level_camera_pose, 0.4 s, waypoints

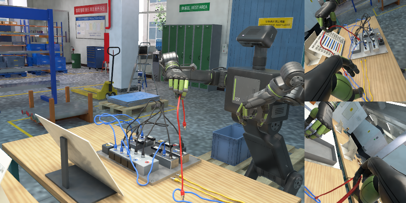R 116 234 1036, -1 91 -41, 24 -39 -89, 0, tips 16 40 106, 19 49 108, 7 45 63, -10 43 56, -22 42 51. L 370 287 962, 9 97 22, 91 1 -42, 35, tips 15 -22 124, 24 -72 126, 6 -72 125, -10 -40 66, -22 -39 59. Base. Camera 612, 1 23 97, 100 -3 0
R529558509499591459524461411000t500500500i500500500m500500500r500500500l500500500 L593572490509597522591501458035t500500500i500500500m500500500r500500500l500500500 B500500500

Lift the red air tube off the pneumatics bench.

R555541525500587451531453417000t503506498i502494496m500499500l501500501 L593572490509597521591501458036r500500499
